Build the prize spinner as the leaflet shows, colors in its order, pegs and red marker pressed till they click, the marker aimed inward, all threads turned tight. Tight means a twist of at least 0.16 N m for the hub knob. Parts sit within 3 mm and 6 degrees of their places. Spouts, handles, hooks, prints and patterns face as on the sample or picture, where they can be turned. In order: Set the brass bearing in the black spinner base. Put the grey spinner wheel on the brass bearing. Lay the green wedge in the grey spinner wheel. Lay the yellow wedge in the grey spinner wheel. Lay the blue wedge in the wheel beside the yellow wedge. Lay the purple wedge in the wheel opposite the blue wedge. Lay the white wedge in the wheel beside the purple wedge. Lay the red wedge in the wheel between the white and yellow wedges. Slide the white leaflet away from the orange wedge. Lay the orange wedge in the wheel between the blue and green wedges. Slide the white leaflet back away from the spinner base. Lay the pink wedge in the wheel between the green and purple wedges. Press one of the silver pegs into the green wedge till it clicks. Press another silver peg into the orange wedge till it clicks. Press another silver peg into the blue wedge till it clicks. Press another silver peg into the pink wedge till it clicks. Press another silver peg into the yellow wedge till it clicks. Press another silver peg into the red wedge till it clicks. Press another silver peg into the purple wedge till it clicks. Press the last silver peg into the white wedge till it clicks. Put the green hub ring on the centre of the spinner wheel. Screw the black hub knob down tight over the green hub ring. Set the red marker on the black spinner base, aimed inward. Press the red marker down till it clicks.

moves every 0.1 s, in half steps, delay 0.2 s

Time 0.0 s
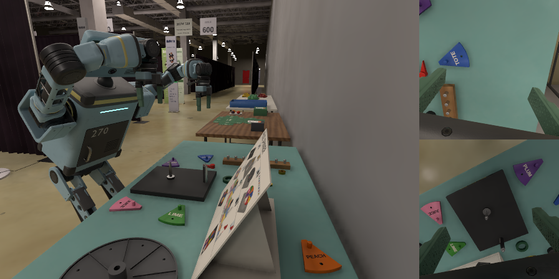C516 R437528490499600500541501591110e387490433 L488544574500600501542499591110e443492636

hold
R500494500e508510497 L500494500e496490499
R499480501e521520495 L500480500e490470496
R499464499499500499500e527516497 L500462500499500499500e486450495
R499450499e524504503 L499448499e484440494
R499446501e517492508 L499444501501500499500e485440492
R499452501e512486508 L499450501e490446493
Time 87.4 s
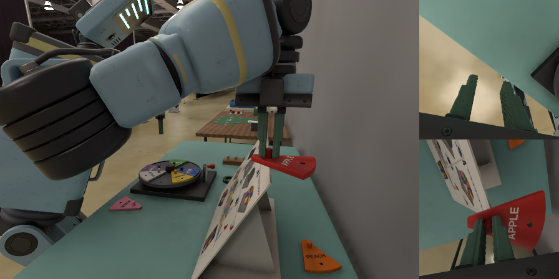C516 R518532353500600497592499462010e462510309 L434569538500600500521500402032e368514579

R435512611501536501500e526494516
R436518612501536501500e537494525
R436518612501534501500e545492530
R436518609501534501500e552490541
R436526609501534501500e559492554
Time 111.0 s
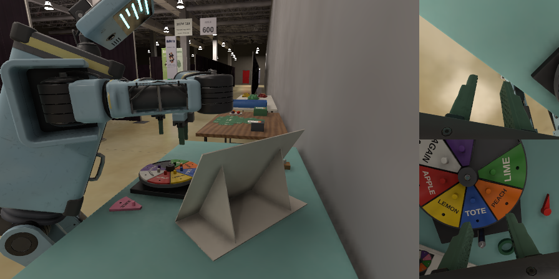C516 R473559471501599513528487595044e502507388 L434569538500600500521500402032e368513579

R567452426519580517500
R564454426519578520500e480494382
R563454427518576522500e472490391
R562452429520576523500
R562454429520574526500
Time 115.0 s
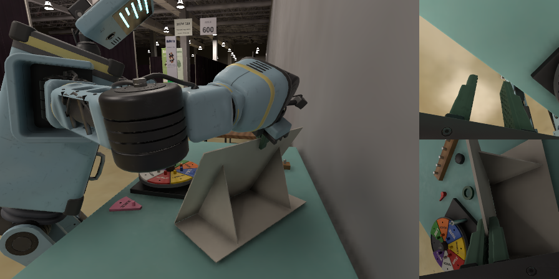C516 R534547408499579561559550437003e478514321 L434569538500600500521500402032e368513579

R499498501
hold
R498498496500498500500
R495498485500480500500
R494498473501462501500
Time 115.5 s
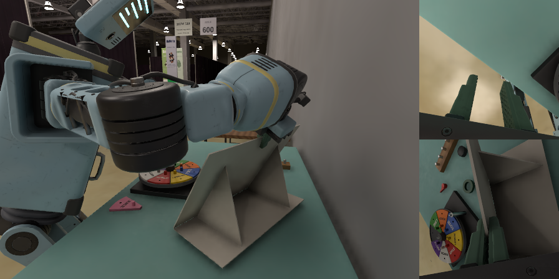C516 R534547407496579561561550439003e478514321 L434569538500600500521500402032e368513579

R493500469501454501500
R491500468501454501500
R490500467500454500500
R487500467501456499500
R491508471503470500500
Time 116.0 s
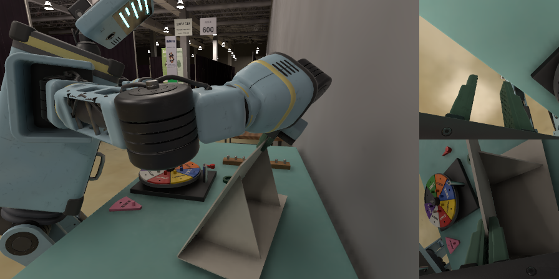C516 R531547397469579553582550472003e482515326 L434569538500600500521500402032e368513579

R496518478501486501500e499498499
R501518487
R503510497
hold
hold
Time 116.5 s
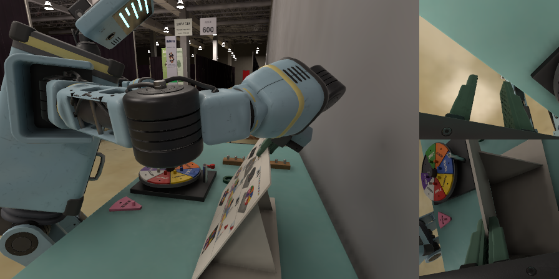C516 R531550393464579550584550481003e483515327 L434569538500600500521500402032e368513579

hold
R500500500500500500533
hold
hold
hold
hold
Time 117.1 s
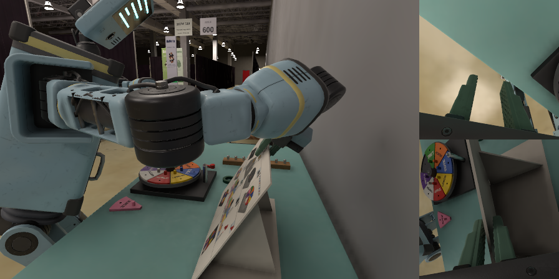C516 R531550393464579550584551481027e483515328 L434569538500600500521500402032e368513579

hold
hold
R503496497
R505486491
R513468480
R521454471
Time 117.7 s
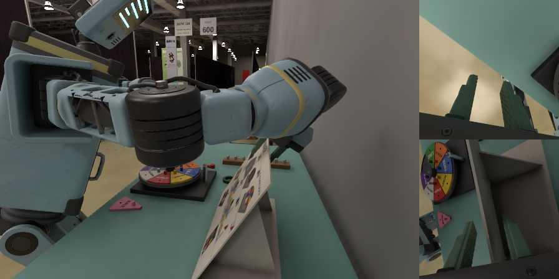C516 R531549393464579550584551481036e484514328 L434569538500600500521500402032e368513579

R518458474
R513470482
R507478490
R497476500499500499496
R473462521494500495500
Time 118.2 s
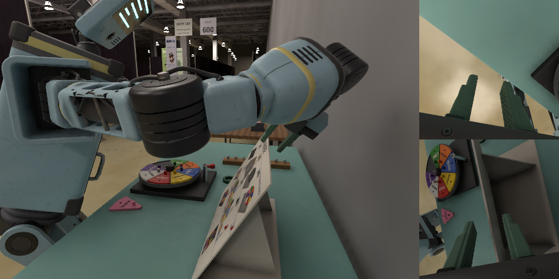C516 R536539387464579550584551481036e485512330 L434569538500600500521500402032e368513579

R448452542487500491500
R431480556481500485500
R421522564474500482500
R427556560468500479500
R435574554466500478500e503500503
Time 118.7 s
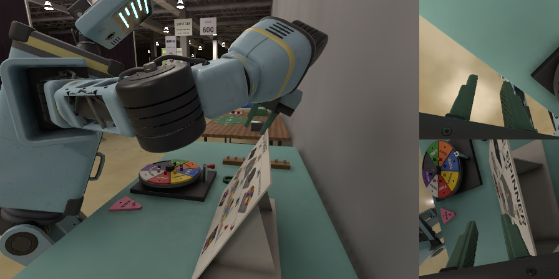C516 R521534398473589537589538475032e482509326 L434569538500600500521500402032e368513579

R439586550466500475500
R437590549466500475500
R439594550469500478500
R442590547475500483500
R451574539485500489500
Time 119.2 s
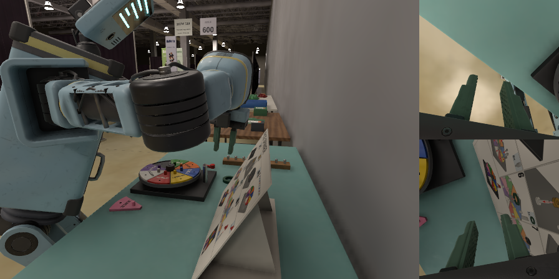C516 R504557411495600507594507468032e487511332 L434569538500600500521500402032e368513579

R467550527494500495500
R482526514
R494508503
hold
hold
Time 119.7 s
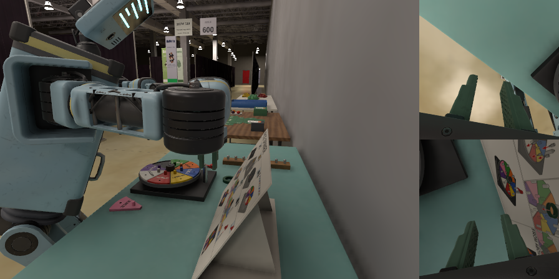C516 R496569418501600500595499467032e492515340 L434569538500600500521500402032e368513579

hold
B500501498
B500504494
B500507490
B500510486
B500512482
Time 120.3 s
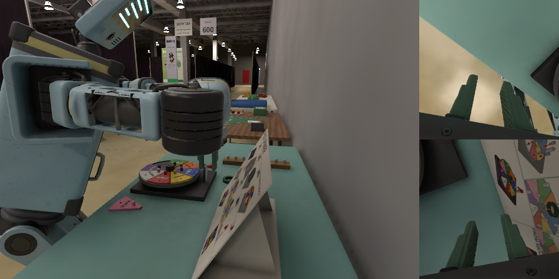C516 R495569417501600500594500466032e489516339 L435569538500600500520500402032e370513580

B500515477
B501517473
B501520469
B501523466
B501525462
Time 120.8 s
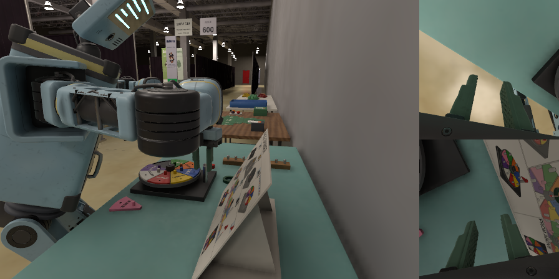C516 R491569415501600500591500459032e477516338 L441569541500600500511500401032e381513589

B501527459
B501529456
B501530453
B501532450
B502534448
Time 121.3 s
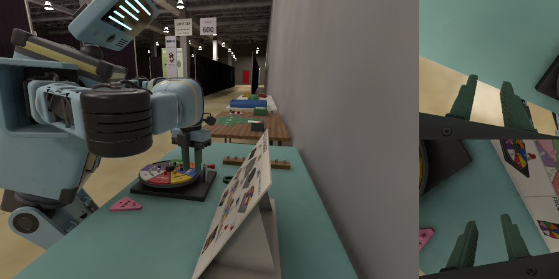C516 R482569412501600500584500445032e456516338 L452569544500600500496500400032e401513601

B502536446
B502537443
B502538442
B502539441
B502539440
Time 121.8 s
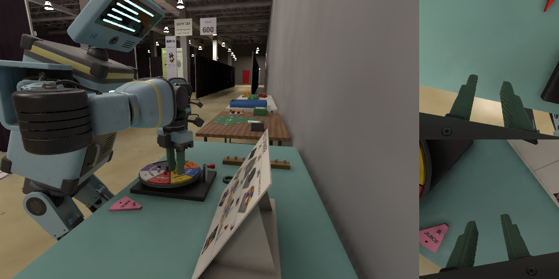C516 R468569410501600500569499428032e429516343 L469569546500600500474500404032e429513612

B502539439
B503540439
B503540439
B502539440
B502538441
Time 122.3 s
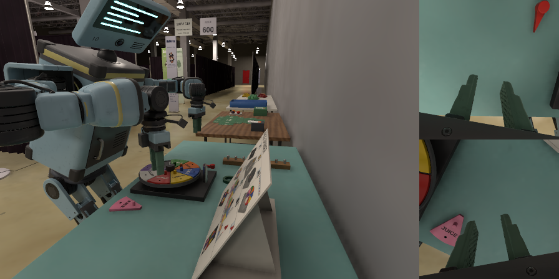C516 R456569411501600500553499415032e401516355 L484569544500600500454500411032e463513617

B502538441
B502538442
B502537444
B502536446
B502534448
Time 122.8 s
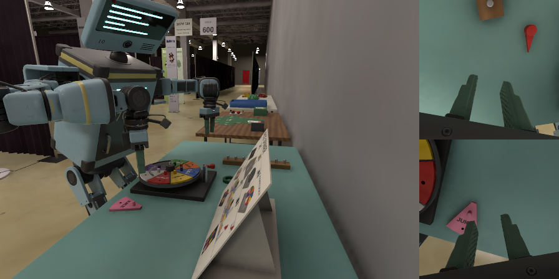C516 R442569416501600500531499405032e377516373 L501569537500600500434500425032e495513614

B501532451
B501530453
B501528456
B501527459
B501525463
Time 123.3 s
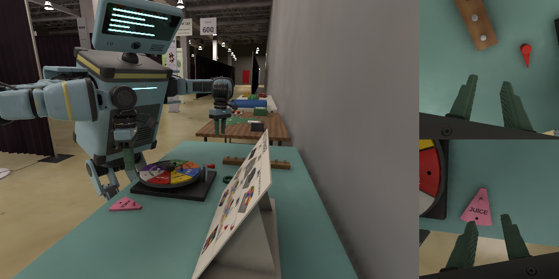C516 R433569421501600500514499401032e360516391 L512569531500600500422500437032e521513607

B501522466
B501519470
B500517474
B500514478
B500512482
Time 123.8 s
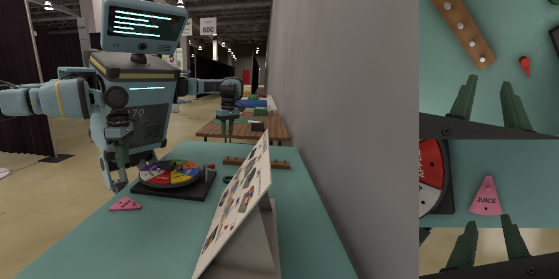C516 R427569426500600500501500400032e351516405 L520569524500600500415500448032e538513599

B500509486
B500506490
B500503495
hold
hold
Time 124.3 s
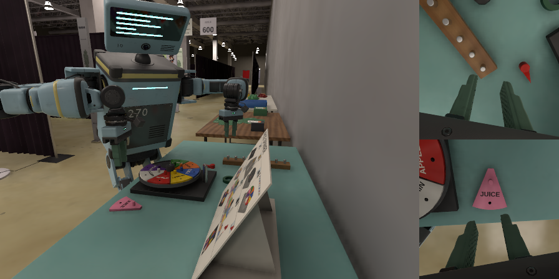C516 R424569428500600499495499400032e348516410 L523569521500600500412500453032e544513595

R504514498
R510532495
R518558492
R526580489
R528590487501498501500
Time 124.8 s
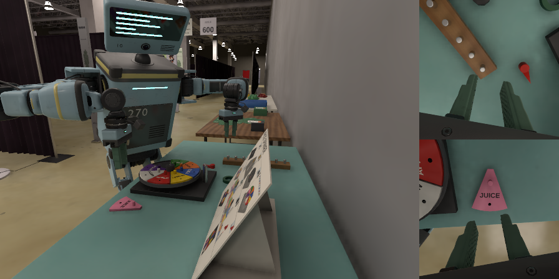C516 R426574427500600500495500400032e350519410 L523569521500600500412500453032e543513595

R526588489
R519566491
R511540494
R506518497
R501506499
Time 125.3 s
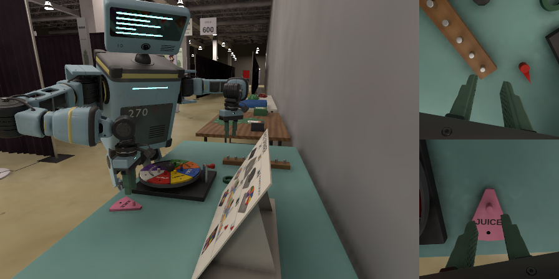C516 R432595425499600500496500400032e357528410 L523569521500600500412500453032e543513595

Re501492499
hold
hold
R500514503
R500528503501500499500
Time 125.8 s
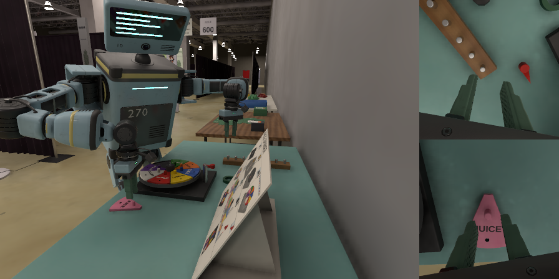C516 R433596424500600500496500400032e357527410 L523569521500600500412500453032e544513595

R501538501
R501538499500498500500
R499528501
R500514500
hold
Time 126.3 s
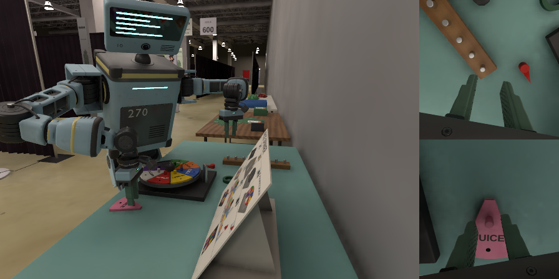C516 R433604425500600501497501400032e358531411 L523569521500600500412500453032e543513595

hold
R500500500500500500468
hold
hold
hold
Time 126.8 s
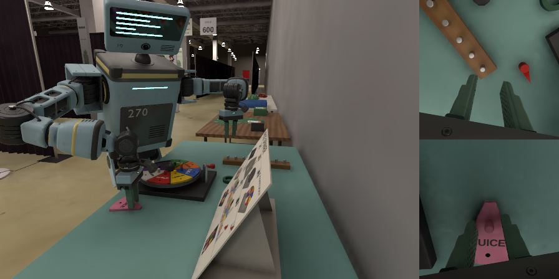C516 R433605425500600501497501400019e358531411 L523569521500600500412500453032e543513595

R500498500
R500490500
R500478500
R500464500
R500458500
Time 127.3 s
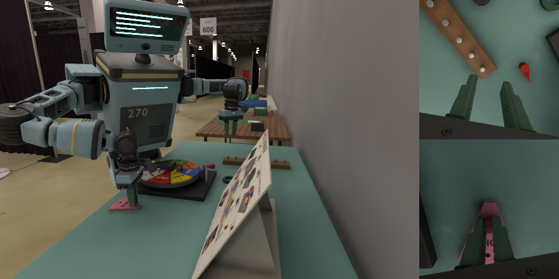C516 R433604425500600501497501400010e358531411 L523569521500600500412500453032e543513595

R500472500
R500490500
hold
hold
R504488514
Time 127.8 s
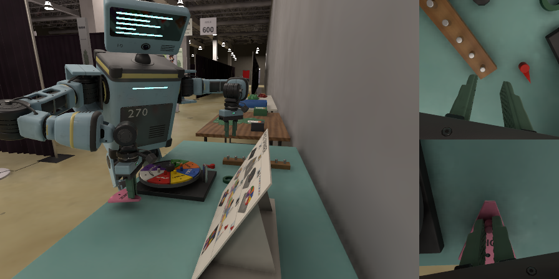C516 R433597425500600501497501400010e357528410 L523569521500600500412500453032e544513595

R509474532500502500500
R514458559500512500500
R518446581501522501500e541482494
R522446598503532503500
R525454606504538501500
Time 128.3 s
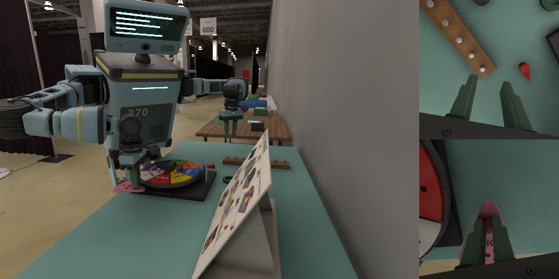C516 R436587439500600501485501401010e362526409 L523569521500600500412500453032e543513595

R526470612503544503500
R527482613503546503500
R533486613503546503500
R540488608503544503500
R540506598503538503500e601518537
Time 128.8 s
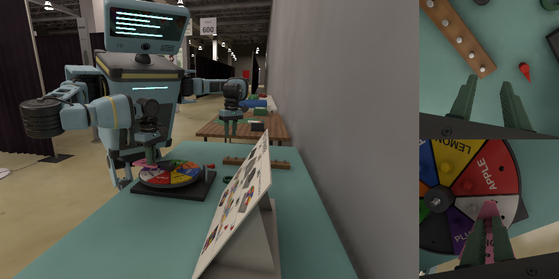C516 R442581466498600503451502413010e386528412 L523569521500600500412500453032e544513595

R538528580501532501500e581524538
R522540544501518501500
R508540515
R500526500
hold
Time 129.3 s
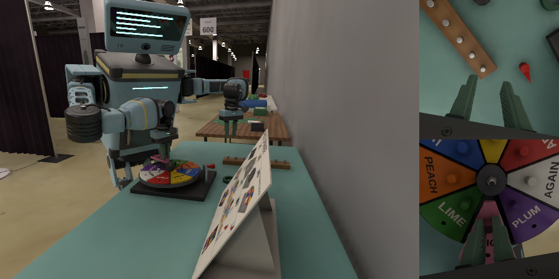C516 R450587484497600505433501426010e403535420 L523569521500600500412500453032e544513595

hold
hold
R499508501
R497516500
R497518500
R501512499
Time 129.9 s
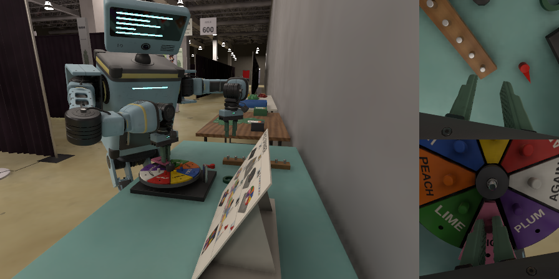C516 R449590484497600505433502426010e402536420 L523569521500600500412500453032e543513595

R503506497
R503504497
R503502494
R503500494499500499500
R503500497494500497500
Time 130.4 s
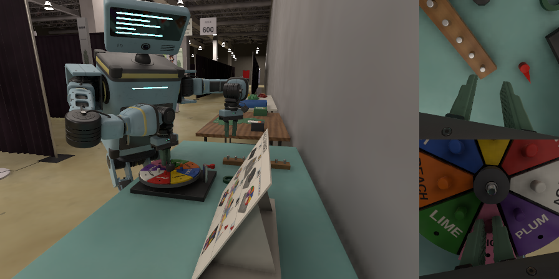C516 R450592483497600505433502426010e401537420 L523569521500600500412500453032e543513595

R500502500493500496500
hold
R499502501497500497500
hold
hold
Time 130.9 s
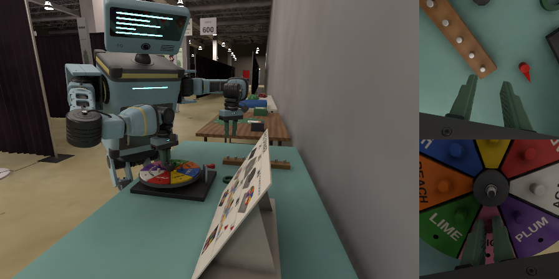C516 R450593483500600501433501426010e402537420 L523569521500600500412500453032e543513595

hold
R500500500500500500512 L499518504
L498536511500496500500
R501494501 L497552516500474500500
R500480500500500500522 L497562519501448499500
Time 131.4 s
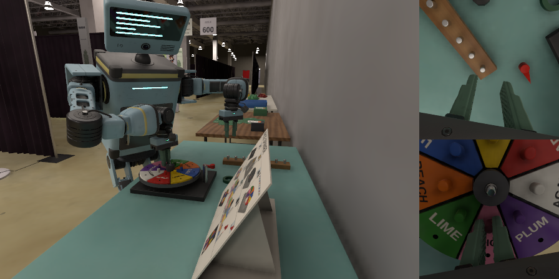C516 R450593483500600500433500426010e402537420 L522572522500600500412500452032e543514596

R498446496 L495566520501434499500
R492416488 L495562517500434497500
R475414462 L497554516499458499500
R457430431 L496542513
R443462408e393464457 L497522506
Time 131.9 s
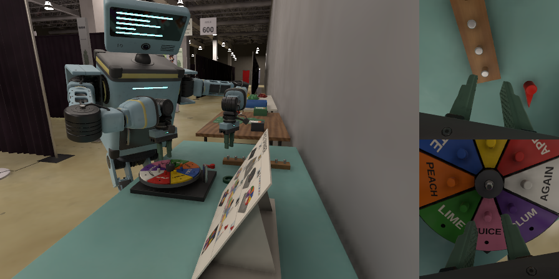C516 R449579481500600500433501426032e400529417 L521588526501600500445501417032e542519599

R437492400e374478464 L499506501
R435500396
R434496394
R435494396499500501500
R435492396
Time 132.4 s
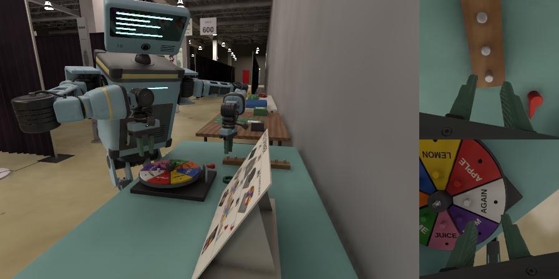C516 R431572452500600501433501426032e366522409 L521592527501600500447500415032e542521600

R437490394
R435492396e399478525
R435492396
R435494393
R437498397
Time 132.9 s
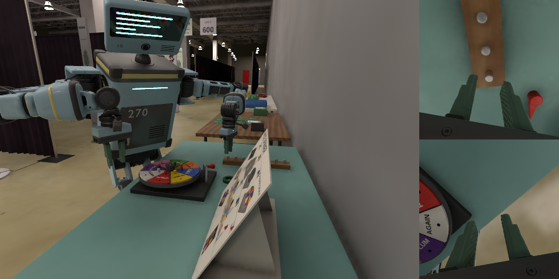C516 R416570426500600501433501426032e336518414 L521592527501600500447500415032e542520600

R441498401
R454498423
R469500451
R486500477
hold
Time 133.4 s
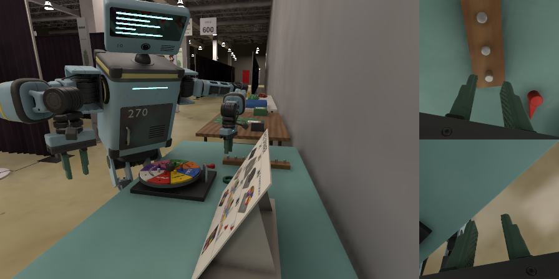C516 R401569401500600501433501426032e325516420 L521592527501600500447500415032e542520600

R500500500
hold
L500502500
L500512500
L500524500
L500530500
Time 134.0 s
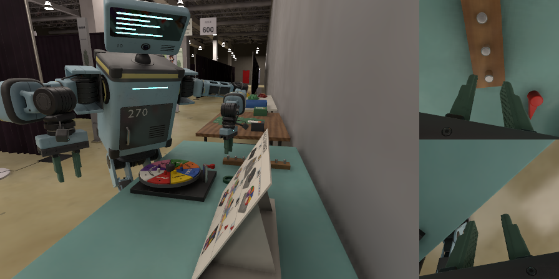C516 R400569399500600500433500426032e325516420 L521593527501600500447500415032e542521600

L500532500503502500500
L501522499e504504490
L500512500500500500500e501500496
L500504500e501494501
Le500498500
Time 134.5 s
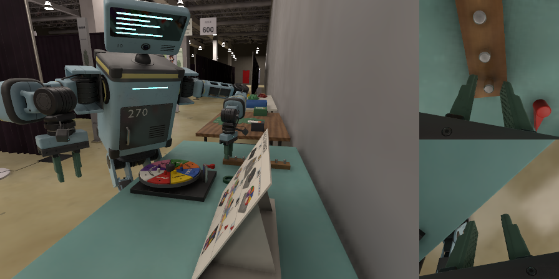C516 R400569399500600500433500426032e325516420 L521600527501600501446501416032e542523598

hold
L500500500500500500468
hold
L500500500
hold
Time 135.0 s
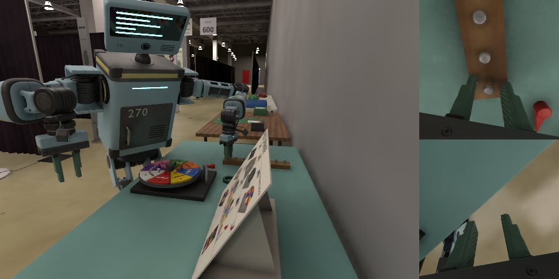C516 R400569399500600500433500426032e325516420 L521600527501600501446501416025e542522598

hold
hold
L500498500
L500492500
L500482500
L500470500
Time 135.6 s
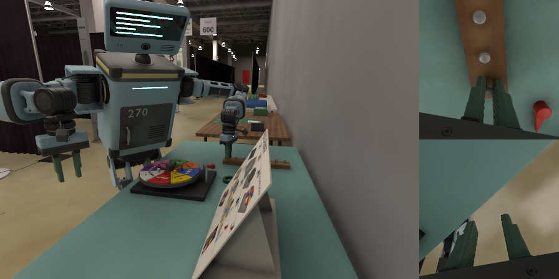C516 R400569399500600500433500426032e325516420 L521599527501600500446501416011e542522598

L500464500
L499474499
hold
L500500500
hold
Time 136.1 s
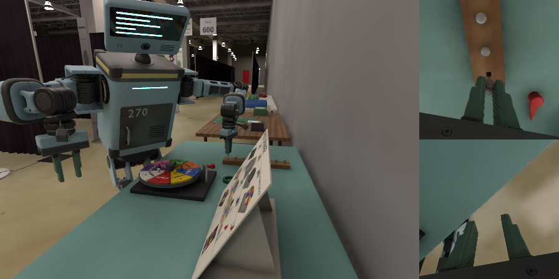C516 R400569399500600500433500426032e325516420 L521593527501600501446501416011e542520599

L499500499
L482496490
L458492478
L426486460
L400480447e519512396
L389476443e513510375
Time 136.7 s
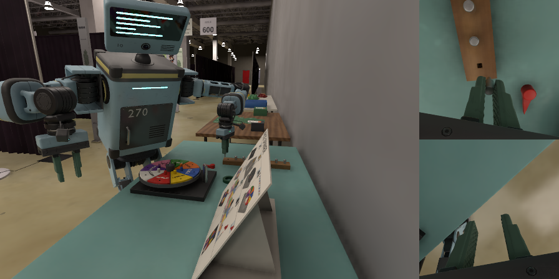C516 R400569399500600500433500426032e325516420 L512591522501600500446501416011e544522591

L388474442e503512362
L385474439e490516353
L385480439499502501500e474516350
L387488441e457516354
L392496446
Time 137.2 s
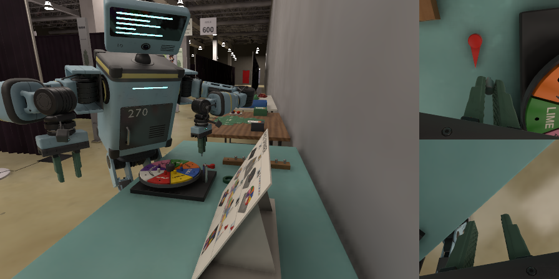C516 R400569399500600500433500426032e325516420 L482585506502600500446501416011e543526552

L414500458
L442504472
L472502486
hold
hold
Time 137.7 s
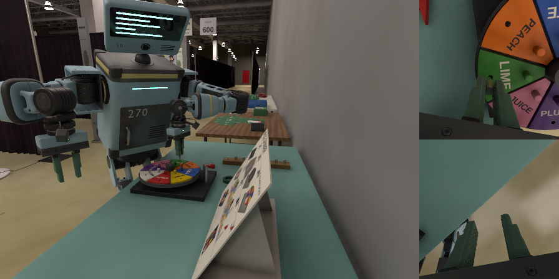C516 R400569399500600500433500426032e325516420 L463585496502600499446500416011e532529529

hold
L500504500
L501510501
L501512501
L501512501
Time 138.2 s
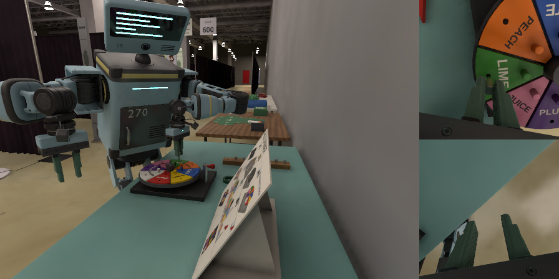C516 R400569399500600500433500426032e325516420 L463586496501600499445500416011e532530529

L500514500
L500514500
L500508500
L500504500
hold
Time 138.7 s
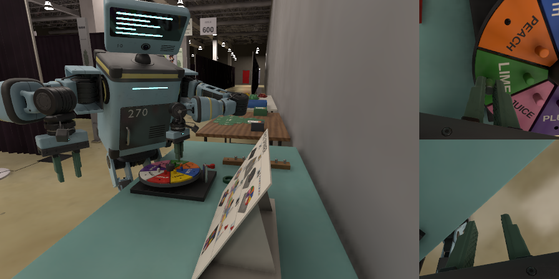C516 R400569399500600500433500426032e325516420 L463589496501600499445500416011e532532530

hold
L500510500
L500518500
L501522501
L501520501
L501522501501500499500
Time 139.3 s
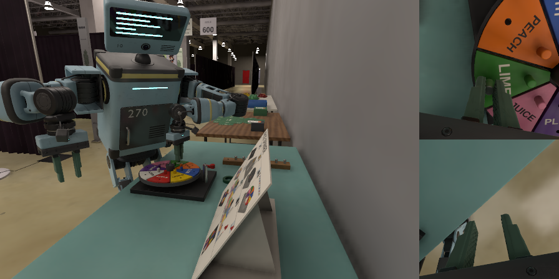C516 R400569399500600500433500426032e325516420 L463591496501600499445500416011e532533530

L500520503
hold
hold
L501510501
L499502501
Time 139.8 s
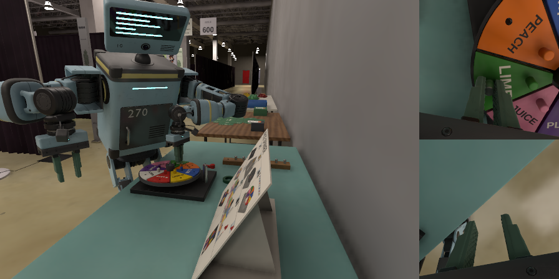C516 R400569399500600500433500426032e325516420 L463592496502600499445500416012e532534530

L499498501
L500494500
hold
L501498501
hold
hold
